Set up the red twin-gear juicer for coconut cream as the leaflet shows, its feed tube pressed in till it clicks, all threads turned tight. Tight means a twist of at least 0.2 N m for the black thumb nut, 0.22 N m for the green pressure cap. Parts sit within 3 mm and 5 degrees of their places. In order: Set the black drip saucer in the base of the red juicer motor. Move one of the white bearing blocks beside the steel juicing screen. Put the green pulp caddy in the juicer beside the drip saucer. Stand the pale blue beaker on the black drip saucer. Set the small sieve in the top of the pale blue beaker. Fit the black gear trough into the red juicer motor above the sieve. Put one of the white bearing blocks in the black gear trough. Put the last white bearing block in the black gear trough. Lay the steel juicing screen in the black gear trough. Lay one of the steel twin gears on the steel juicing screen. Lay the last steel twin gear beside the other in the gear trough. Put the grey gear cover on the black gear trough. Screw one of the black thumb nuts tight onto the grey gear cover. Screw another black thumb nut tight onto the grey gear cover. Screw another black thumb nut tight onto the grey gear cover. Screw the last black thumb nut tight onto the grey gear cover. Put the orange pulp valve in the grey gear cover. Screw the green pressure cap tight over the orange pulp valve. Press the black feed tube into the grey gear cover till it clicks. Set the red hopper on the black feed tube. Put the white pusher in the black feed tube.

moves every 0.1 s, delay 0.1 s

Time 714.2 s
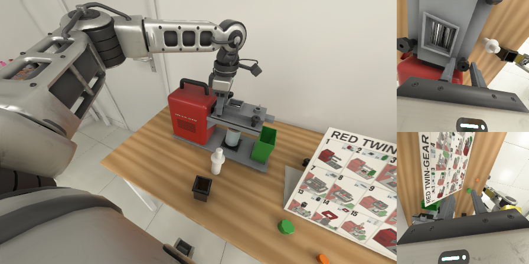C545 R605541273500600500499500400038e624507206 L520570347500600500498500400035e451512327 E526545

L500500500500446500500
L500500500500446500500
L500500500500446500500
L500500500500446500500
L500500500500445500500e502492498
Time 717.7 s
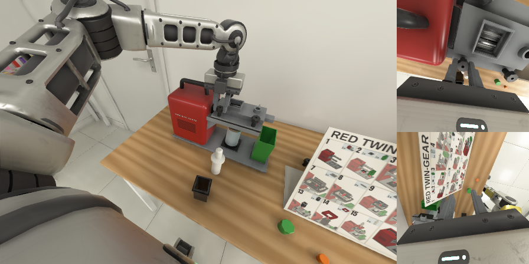C545 R605541273500600500499500400038e623507206 L520570347500600500582500442024e451510327 E526545

L500500501500555500500
L500500501500554500500
L500500501500554500500e501503501
L500500501500555500500
L500500501500555500500
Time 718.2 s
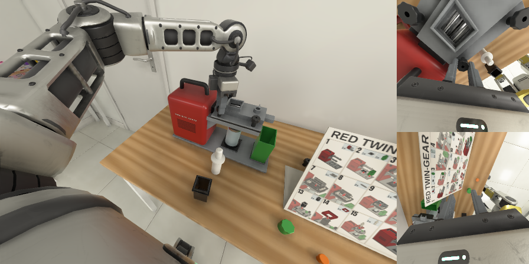C545 R605541273500600500499500400038e623507206 L520570347500600500483500401024e451512328 E526545

L500500501500554500500
L500500501500554500500
L500500501500554500500e499501500
L500500501500555500500
L500500501500555500500
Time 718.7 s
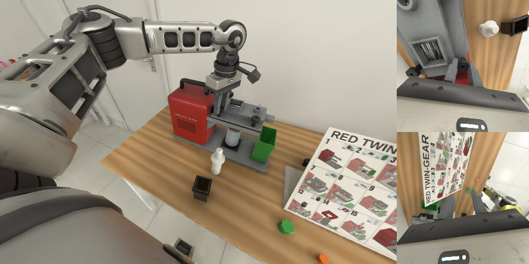C545 R605541273500600500499500400038e623507206 L520570347500600500412500453024e450514328 E526545

L500500501500554500500
L500500501500554500500
L500500501500554500500
L500500501500555500500
L500500501500555500500e499501500
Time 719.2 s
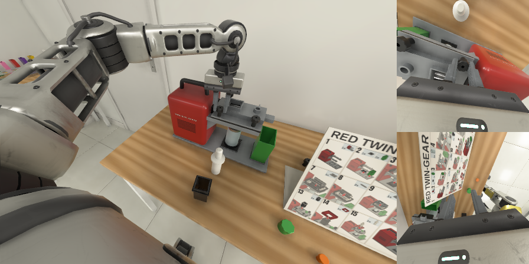C545 R605541273500600500499500400038e623507206 L520570347500600500413500550024e450517329 E526545

L500500501500551500511
L500500501500532500500
hold
L500500499500502500500
L500500499500496500500
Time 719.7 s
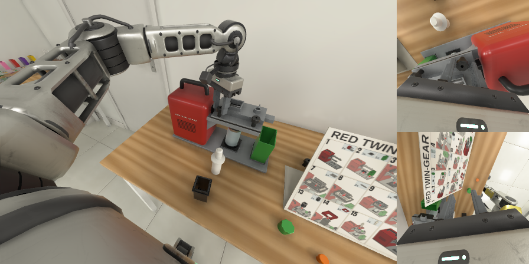C545 R605541273500600500499500400038e623507206 L520570347500600500447500585035e450518329 E526545

L500500500500477500500
L500500500500457500500
L500500500500448500500
L500500500500446500500e500494499
L500500500500445500500
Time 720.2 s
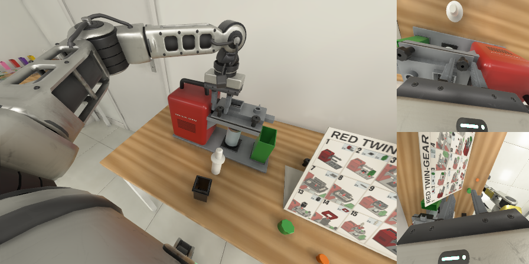C545 R605541273500600500499500400038e623507206 L520570347500600500404500528035e450517328 E526545

L501500500500445500500
L500500500500445500500
L500500500500445500500
L500500500500446500500
L500500500500446500500e500492498
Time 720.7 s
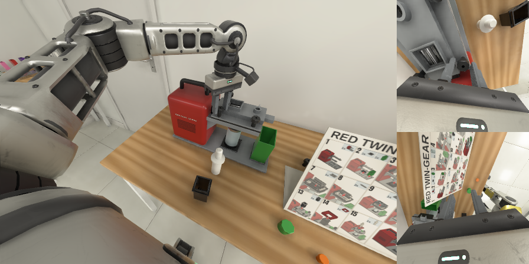C545 R605541273500600500499500400038e624507206 L520570347500600500433500426035e451515328 E526545

L500500500500445500500
L500499500501445500500
L500500500501446500500
L500500500500446500500
L500500500500445499500
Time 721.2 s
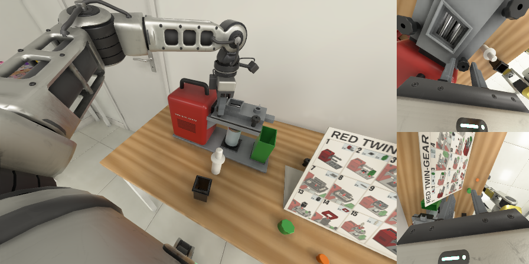C545 R605541273500600500499500400038e623507206 L520570347499600500518500402035e451512327 E526545

L500500500500445500500
L500500499500445500500e501493498
L500500500500445500500
L500499500500446500500
L500500500500446500500
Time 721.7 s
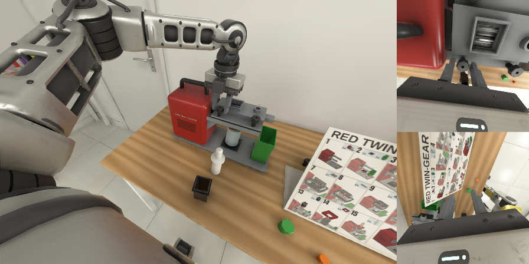C545 R605541273500600500499500400038e623507206 L520570347500600500593500464035e451509327 E526545

L500500500500445500500
L500500500500445500500e502490497
L500500500500446500500
L500500500500449500500
L500500500500468500500
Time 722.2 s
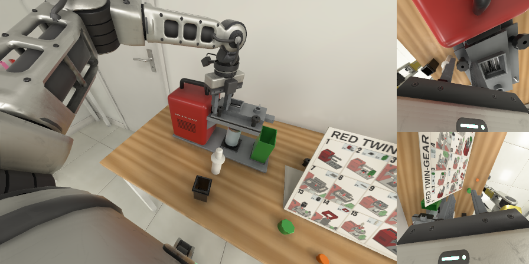C545 R605541273500600500499500400038e623507206 L520570347500600500577500564035e452505325 E526545

L500500500500488500500
hold
hold
L500500500500501500465
hold
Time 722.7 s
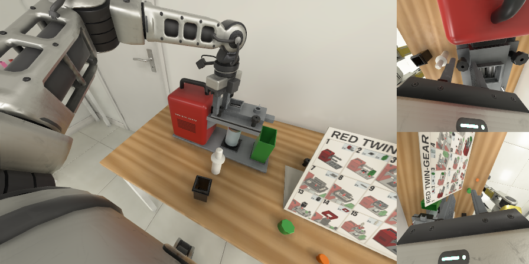C545 R605541273500600500499500400038e623507206 L520570347500600500574500567025e452505325 E526545

hold
hold
L500500500500503500500
L500500500500521500500
L500500500500540500500
L500500500500549500500
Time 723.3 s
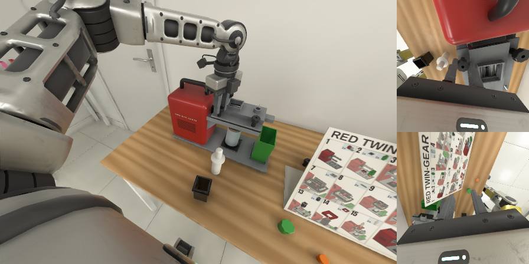C545 R605541273500600500499500400038e623507206 L520570347500600500591500542024e452506326 E526545

L500500500500551500500
L500500500500551500500
L500500500500551500500
L500500500500551500500e500503501
L500500500500551500500
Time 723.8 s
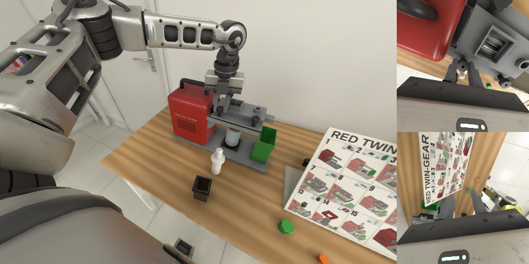C545 R605541273500600500499500400038e623507206 L520570347500600500591500459024e451509327 E526545

L500500500500551500500
L500500500500551500500
L500500500500551500500
L500500501500551500500
L500500501500551500500
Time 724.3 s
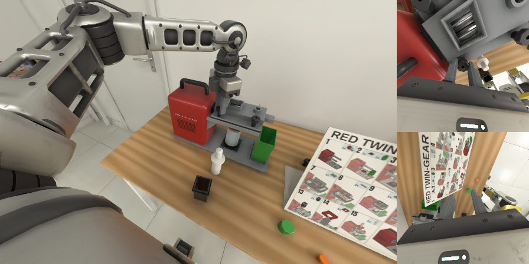C545 R605541273500600500499500400038e623507206 L520570347500600500520500402024e451513328 E526545

L500500501500552500500e499501500
L500500501500552500500
L500500501500552500500
L500500501500552500500
L500500501500552500500
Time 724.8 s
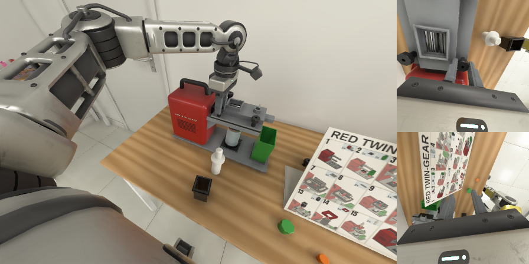C545 R605541273500600500499500400038e623507206 L520570347500600500426500433024e450515328 E526545

L500500501500553500500
L500500501500550500500
L500500500500533500500
L500500499500514500500
L500500499
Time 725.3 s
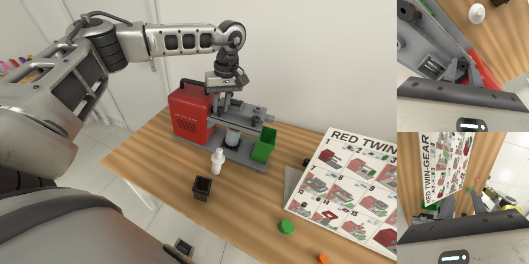C545 R605541273500600500499500400038e623507206 L520570347500600500400500491026e450516328 E526545

hold
L500500500500502500512
hold
hold
hold
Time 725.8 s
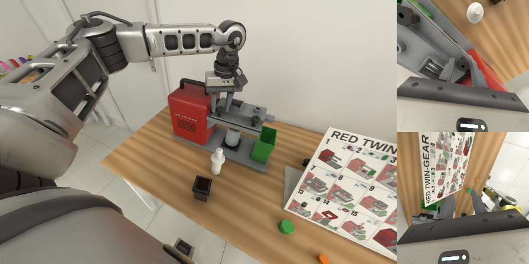C545 R605541273500600500499500400038e623507206 L520570348500600500400500493038e450517328 E526545

L500498500500500500500
L500486500500499500500
L500473500500495500500e501485497
L500467499500485500500e502481496
L500469500500474500510e502481495
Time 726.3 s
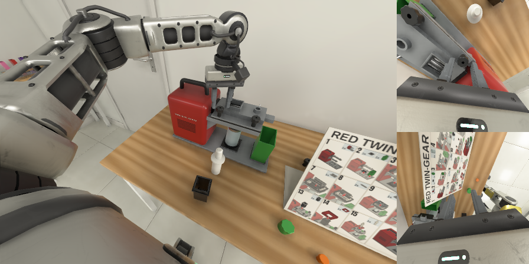C545 R605541273500600500499500400038e623507206 L520563347500600500401500487038e451512327 E526545

L500474501500467500500e503485496
L500478500500465500500
L500481500500464500500
L501484500500464500500
L500487500500464500500
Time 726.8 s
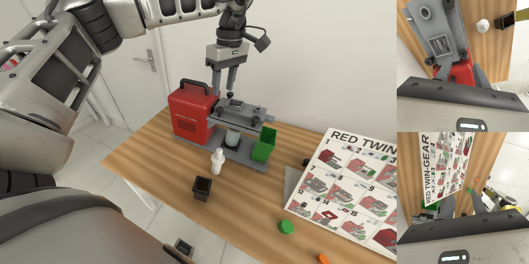C545 R605541273500600500499500400038e624507206 L520549348500600500432500427048e452505325 E526545

L500490500500465500500
L500494500500471500500
L500497501500478500500
L500499501500488500500
hold
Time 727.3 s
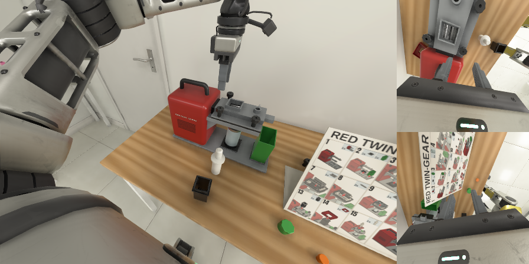C545 R605541273500600500499500400038e623507206 L520546348500600500471500404048e453503324 E526545

hold
hold
B500500495
B500500487
B500500477
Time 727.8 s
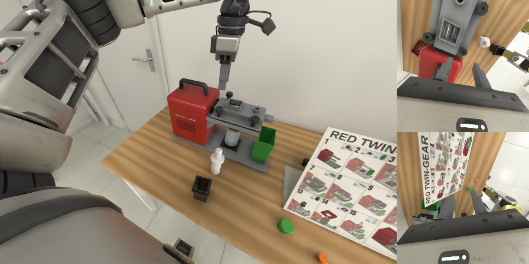C545 R605541273500600500499500400038e624507206 L520546348500600500472500404048e453503324 E526545

B500500468
R501500499 L501500499 B500500459
B500500451
B500500443
R500500499 B500500437
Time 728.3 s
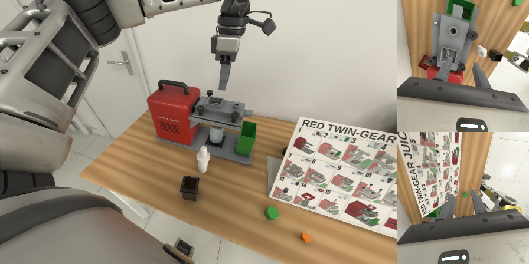C545 R606541273500600500499500400038e624507209 L520546348500600500472500404048e450503323 E526545

B500500431
L501499500 B500500426
B500500423
B500500420
B500500419
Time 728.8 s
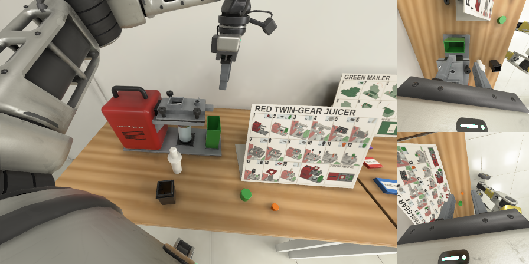C545 R606541272499600500499500400038e624507206 L520546348500600500472500404048e453502324 E526545

B500500418
B500500419
B500500421
B500500425
B500500429
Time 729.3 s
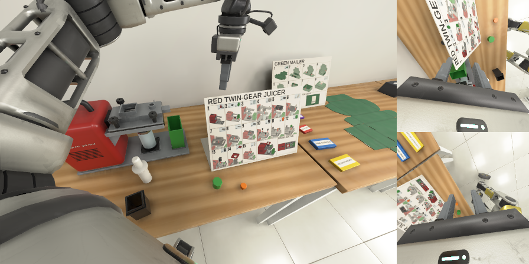C545 R606541272499600500499500400038e623507206 L520546348500600500472500404048e453502324 E526545

B500500434
B500500440
B500500447
L499501500 B500500455
B500500463
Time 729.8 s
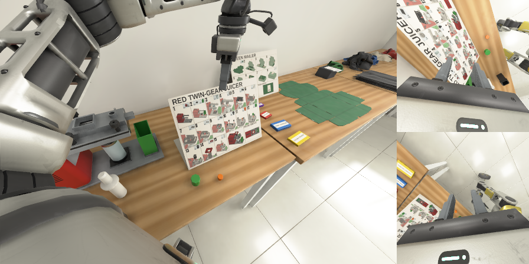C545 R606541272499600500499500400038e624507207 L520546348500600500472500404048e451503324 E526545

B500500472
R499500501 L499500501 B500500481
B500500491
hold
R500500501 L499500500
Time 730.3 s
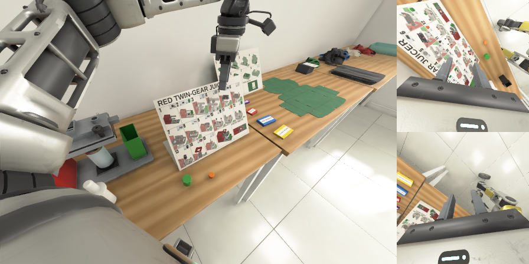C545 R605541273500600500499500400038e624507206 L520546348500600500472500404048e453503324 E526545

hold
hold
hold
E512500
E538500
E567500
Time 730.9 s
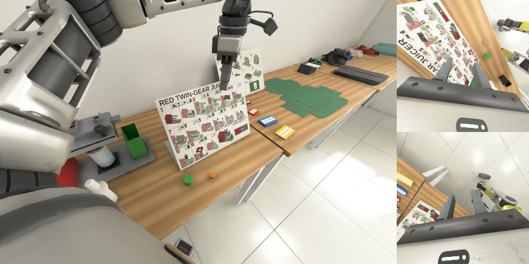C545 R609541264500600500491500400038e621507196 L530546346500600500464500407048e461503328 E531545

E585500
E581500
E556500
hold
hold
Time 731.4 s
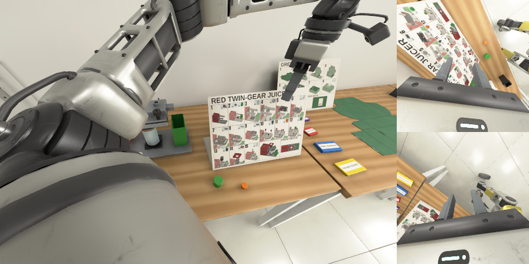C545 R614541228500600500459500409038e605507160 L565546331500600500436500423048e494503336 E549545

hold
hold
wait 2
L498493502500492500500
L495485506500483500500
L488482515500474500500
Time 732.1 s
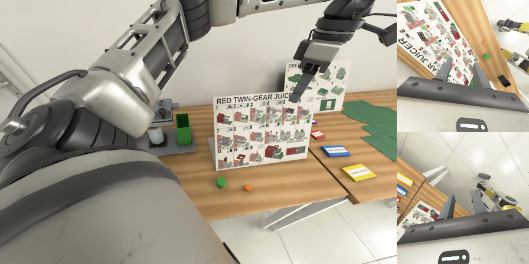C545 R614541227500600500458500409038e604507158 L566544330500600500442500419048e495501336 E550545

L482484524500468500500
L476493532500465500500
L473502535500465500500
L471508536500464500500
L472509536500464500500
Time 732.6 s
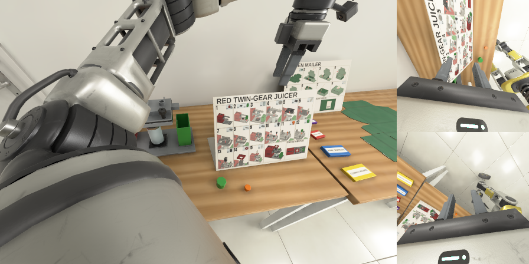C545 R614541227500600500458500409038e604507158 L553540347500600500506500400048e483501340 E550545

L473510536500464501500
L474510535500464501500e479503504
L474512533500464500500
L475513531500465500500
L478519528500465500500
